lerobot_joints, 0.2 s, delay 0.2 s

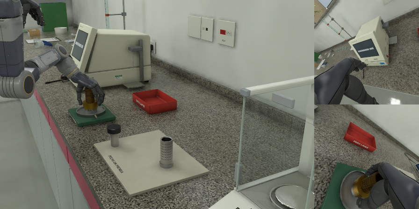R joints -26 5 7 87 -36 -83 77, 444 -195 70, 0 0 -100, 55 -84 0, 63, tips 15 8 124, 21 86 125, 4 86 125, -12 87 122, -28 88 110. L joints -54 59 57 112 -44 -98 -30, 492 142 370, 0 0 -100, -100 0 0, 96, tips 15 12 123, 21 -106 124, 4 -106 125, -13 -107 122, -28 -104 102. Torso joints 827. Base. Camera -598 -1092 550, 82 45 -35, 48 -88 -1
{"right_j1.pos": -26.2, "right_j2.pos": 4.9, "right_j3.pos": 7.3, "right_j4.pos": 87.3, "right_j5.pos": -36.5, "right_j6.pos": -83.0, "right_j7.pos": 77.2, "right_grip.pos": 66, "right_thumb_x.pos": 14.8, "right_thumb_y.pos": 7.5, "right_thumb_z.pos": 124.4, "right_index_x.pos": 20.9, "right_index_y.pos": 85.9, "right_index_z.pos": 125.4, "right_middle_x.pos": 4.0, "right_middle_y.pos": 85.8, "right_middle_z.pos": 125.1, "right_ring_x.pos": -12.4, "right_ring_y.pos": 86.5, "right_ring_z.pos": 121.8, "right_little_x.pos": -28.1, "right_little_y.pos": 88.1, "right_little_z.pos": 109.6, "left_j1.pos": -54.3, "left_j2.pos": 58.9, "left_j3.pos": 56.8, "left_j4.pos": 111.9, "left_j5.pos": -44.1, "left_j6.pos": -98.2, "left_j7.pos": -30.4, "left_grip.pos": 100, "left_thumb_x.pos": 15.1, "left_thumb_y.pos": 12.0, "left_thumb_z.pos": 123.1, "left_index_x.pos": 21.1, "left_index_y.pos": -105.7, "left_index_z.pos": 124.2, "left_middle_x.pos": 4.0, "left_middle_y.pos": -106.2, "left_middle_z.pos": 125.3, "left_ring_x.pos": -12.5, "left_ring_y.pos": -106.9, "left_ring_z.pos": 121.5, "left_little_x.pos": -28.1, "left_little_y.pos": -104.4, "left_little_z.pos": 102.2, "t1.pos": 827.5, "forward.pos": 0.0, "left.pos": 0.0, "turn_left.pos": 0.0}

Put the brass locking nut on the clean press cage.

{"right_j1.pos": -26.8, "right_j2.pos": 25.2, "right_j3.pos": 14.3, "right_j4.pos": 63.8, "right_j5.pos": -37.3, "right_j6.pos": -108.6, "right_j7.pos": 120.2, "right_grip.pos": 66, "right_thumb_x.pos": 14.8, "right_thumb_y.pos": 7.8, "right_thumb_z.pos": 124.4, "right_index_x.pos": 20.9, "right_index_y.pos": 85.9, "right_index_z.pos": 125.5, "right_middle_x.pos": 4.0, "right_middle_y.pos": 85.6, "right_middle_z.pos": 125.1, "right_ring_x.pos": -12.4, "right_ring_y.pos": 86.7, "right_ring_z.pos": 121.8, "right_little_x.pos": -28.0, "right_little_y.pos": 87.3, "right_little_z.pos": 109.6, "left_j1.pos": -54.4, "left_j2.pos": 58.9, "left_j3.pos": 56.8, "left_j4.pos": 112.1, "left_j5.pos": -44.1, "left_j6.pos": -98.2, "left_j7.pos": -30.5, "left_grip.pos": 100, "left_thumb_x.pos": 15.1, "left_thumb_y.pos": 12.0, "left_thumb_z.pos": 123.1, "left_index_x.pos": 21.1, "left_index_y.pos": -105.7, "left_index_z.pos": 124.2, "left_middle_x.pos": 4.0, "left_middle_y.pos": -106.2, "left_middle_z.pos": 125.3, "left_ring_x.pos": -12.5, "left_ring_y.pos": -106.9, "left_ring_z.pos": 121.5, "left_little_x.pos": -28.1, "left_little_y.pos": -104.4, "left_little_z.pos": 102.2, "t1.pos": 827.5, "forward.pos": 0.1, "left.pos": 0.0, "turn_left.pos": 0.0}
